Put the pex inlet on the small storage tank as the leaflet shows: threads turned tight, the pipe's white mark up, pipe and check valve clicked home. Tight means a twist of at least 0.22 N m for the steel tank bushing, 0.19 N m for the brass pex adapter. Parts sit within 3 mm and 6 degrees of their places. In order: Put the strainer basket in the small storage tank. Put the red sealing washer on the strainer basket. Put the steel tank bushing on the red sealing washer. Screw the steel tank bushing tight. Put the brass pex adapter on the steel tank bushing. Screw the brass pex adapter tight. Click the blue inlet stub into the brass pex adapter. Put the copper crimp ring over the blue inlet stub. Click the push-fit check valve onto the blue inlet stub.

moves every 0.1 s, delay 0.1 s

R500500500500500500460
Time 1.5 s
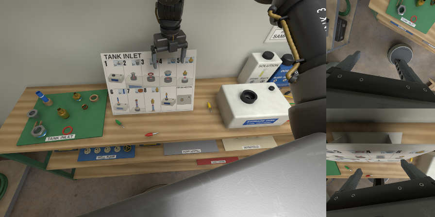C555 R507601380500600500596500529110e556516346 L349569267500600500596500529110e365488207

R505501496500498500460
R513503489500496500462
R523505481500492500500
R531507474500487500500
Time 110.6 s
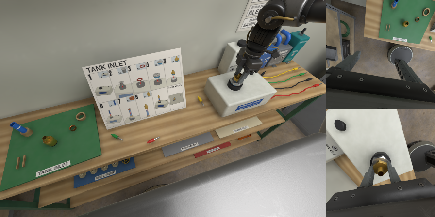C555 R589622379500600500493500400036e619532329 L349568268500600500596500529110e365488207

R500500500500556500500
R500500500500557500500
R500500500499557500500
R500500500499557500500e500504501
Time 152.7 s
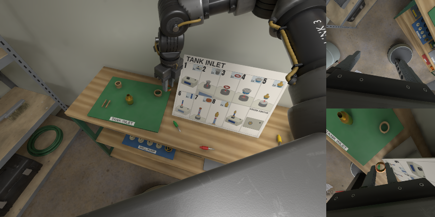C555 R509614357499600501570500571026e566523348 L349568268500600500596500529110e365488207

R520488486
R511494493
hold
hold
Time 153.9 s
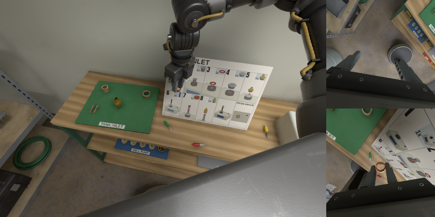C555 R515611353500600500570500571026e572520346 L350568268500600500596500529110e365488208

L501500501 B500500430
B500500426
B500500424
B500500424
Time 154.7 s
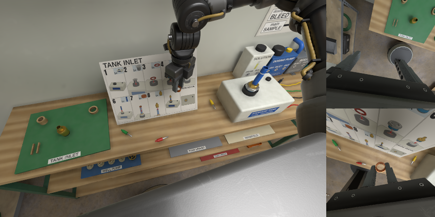C555 R515611353500600500570500571026e569520348 L350568268500600500596500529110e365488204

B500500449
B500500459
L499500498 B500500470
B500500482
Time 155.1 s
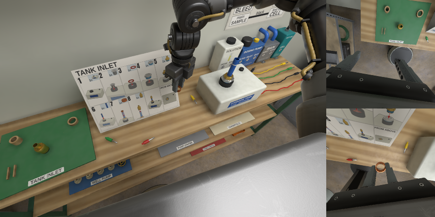C555 R515611353499600500570501571026e572520346 L350568268500600500596500529110e365488208

R498500499 L499500498 B500500492
L499500498
hold
hold
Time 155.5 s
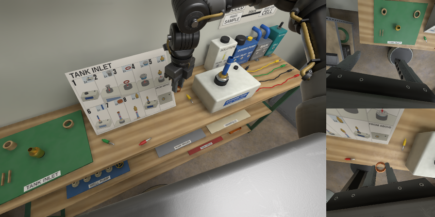C555 R515611353500600500570500571026e572521346 L350568268500600500596500529110e365488207

hold
R503499501
R512494507
R524488514e521487492
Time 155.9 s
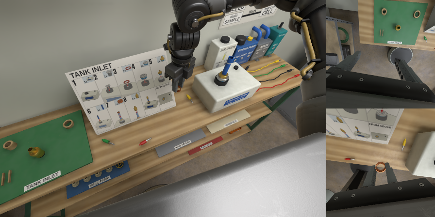C555 R516610354500600500570500571026e572520346 L350568268500600500596500529110e365488207

R540480522e532479486
R552474529e540480483
R557472532e542486482
R557472532e536489482
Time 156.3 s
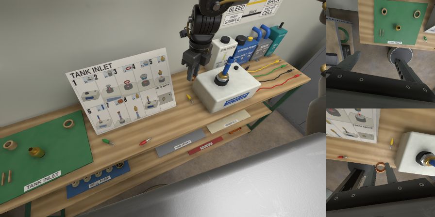C555 R535601365499600500570501571026e589513340 L349568268500600500596500529110e365488207

R557472533e531490483
R557472533e523485483
R556476532e514484485
R554481531e509489489
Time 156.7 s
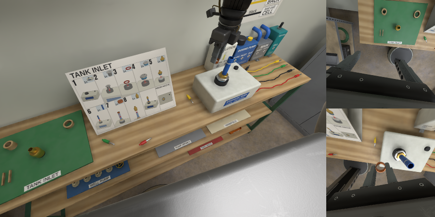C555 R556591376499600499570501571026e598510334 L350568268500600500596500529110e365488207

R547494526e507500496
R535508520e505507501
R520518512
R508519506
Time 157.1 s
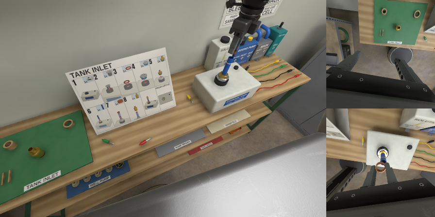C555 R573590386499600499571501571026e601508332 L349568268500600500596500529110e365488207

R501512501
hold
hold
R500500500
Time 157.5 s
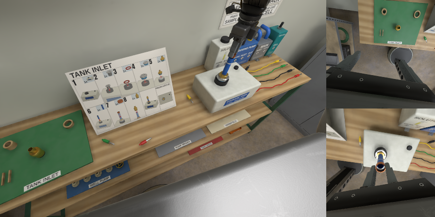C555 R574594386500600500570500571026e602511333 L350568268500600500596500529110e365488207

hold
hold
hold
R500501499
R500502499
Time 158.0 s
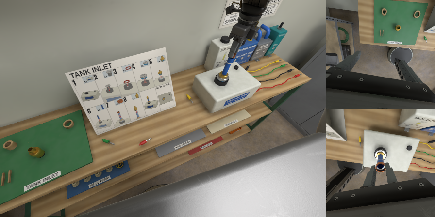C555 R574594386500600500570501571026e602511333 L350568268500600500596500529110e365488207

R500504499
R500504500
R500504500
R500504500
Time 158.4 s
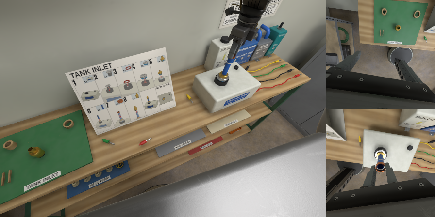C555 R574596386500600500570500571026e602512333 L350568268500600500596500529110e365488207

R500504500
R500504500
hold
hold
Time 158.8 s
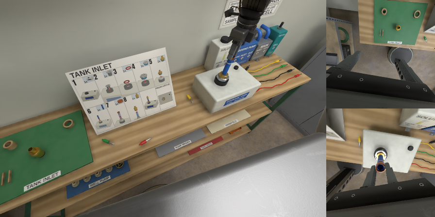C555 R574597386500600500570501571026e603513334 L350568268500600500596500529110e365488207

hold
R500510499
R500520499
R500527500
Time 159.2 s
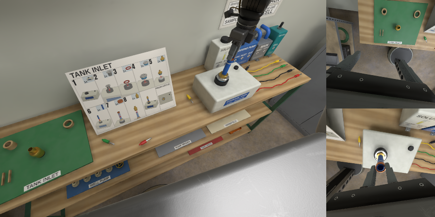C555 R574599386500600500571500571026e603514334 L350568268500600500596500529110e365488207

R500528501
R501529500e505520505
R500528500e506523505
R500524500
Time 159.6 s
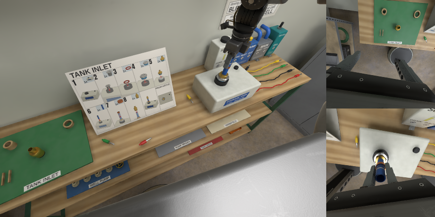C555 R574610386500600499570501571026e604521336 L350568268500600500596500529110e365488207

R500518500
R500510500
R500504500501500500516
hold
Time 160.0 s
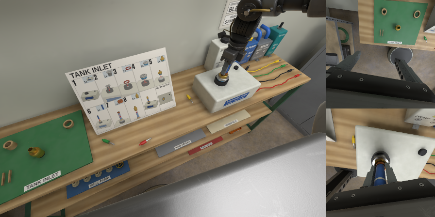C555 R574618386500600499570501571026e605527337 L350568268500600500596500529110e365488207

hold
hold
hold
hold
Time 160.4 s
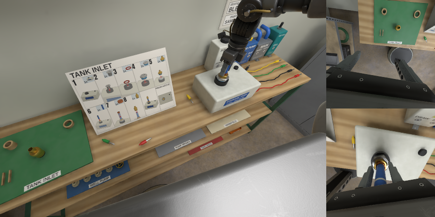C555 R574618386500600500570500571042e605527337 L350568268500600500596500529110e365488207

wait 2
R500485500
R500469500
R500452500
R499445498
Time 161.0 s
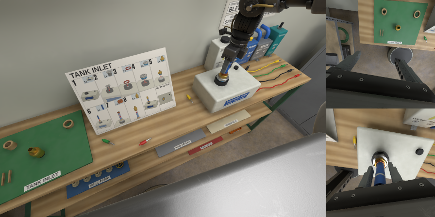C555 R574610386500600500570500571042e605521335 L349568268500600500596500529110e365488207

R494450496
R487461492e490472493
R472479483e488475495
R458495473499500500518e488485499
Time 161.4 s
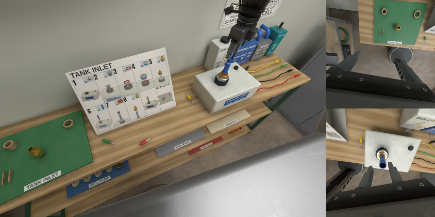C555 R570592384500600501571500571042e602511332 L349568268500600500596500529110e365488207

R448509466e487497505
R444518464e483504510
R443523464e477506514
R443524465
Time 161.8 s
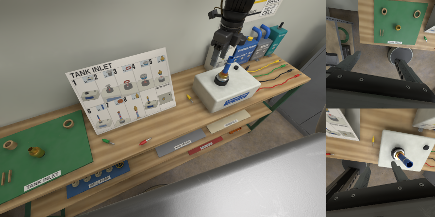C555 R550595371500600500570500571060e595510336 L350568268500600500596500529110e365488207

R443524465
R444524465
R450522468e459508514
R457518472
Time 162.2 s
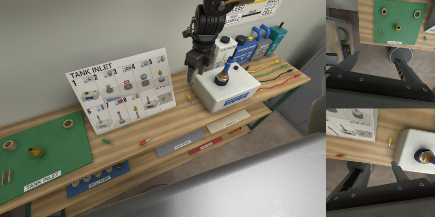C555 R527605357500600500570500571060e580514343 L350568268500600500596500529110e365488207

R469513480
R480509487
R490504494
R497502497
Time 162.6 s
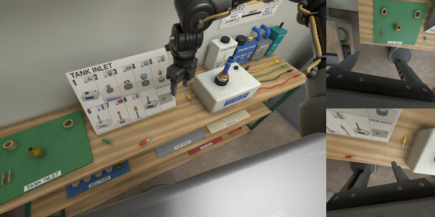C555 R516610350500600500571500571060e572516345 L350568268500600500596500529110e365488207

hold
hold
hold
B500500502
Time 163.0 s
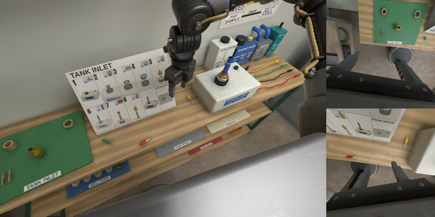C555 R515610349499600500570500571060e571516345 L350568268500600500596500529110e365488207

B500500509
B500500520
R499499500 B500500531
L499500498 B500500541
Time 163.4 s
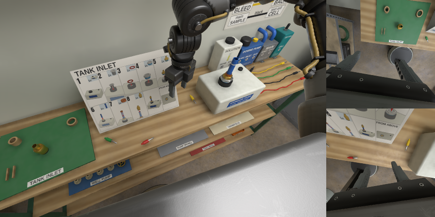C555 R515610349499600500570501571060e571516345 L349568268500600500596500529110e364488207

R498499499 B500500550
L499500498 B500500558
B500500565
R500500500 B500500571
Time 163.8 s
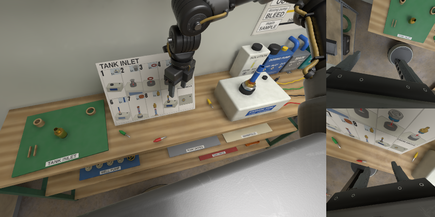C555 R515610349499600500570501571060e571516345 L349568267500600500596500529110e365488207

R499500500500499499500 L500500499 B500500575
B500500577
R500500499500500500500 L500500499 B500500578
B500500578
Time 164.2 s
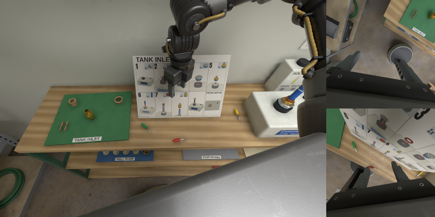C555 R515610350500600500570500571060e571516345 L349568267500600500596500529110e365488207

B500500578
B500500576
B500500570
B500500565
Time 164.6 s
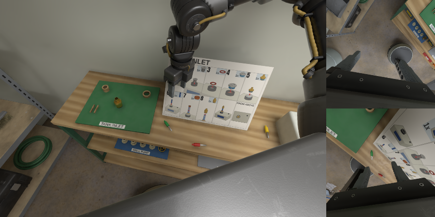C555 R515610350500600500570500571060e571516345 L349568267500600500596500529110e365488207

B500500558
B500500550
L501499501 B500500541
B500500531
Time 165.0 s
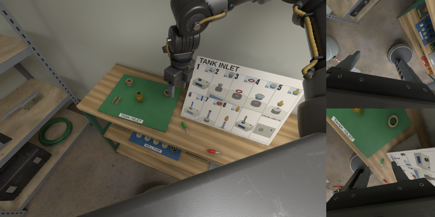C555 R515610350500600500570500571060e571516345 L349568267500600500596500529110e365488207

R502500501 B500500521
L501500501 B500500510
R502500500 L502500502
hold
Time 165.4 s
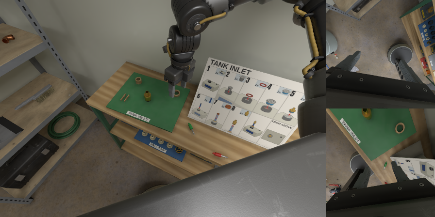C555 R515610350500600500570500571060e571516345 L350568267500600500596500529110e365488207

hold
hold
hold
R490503507
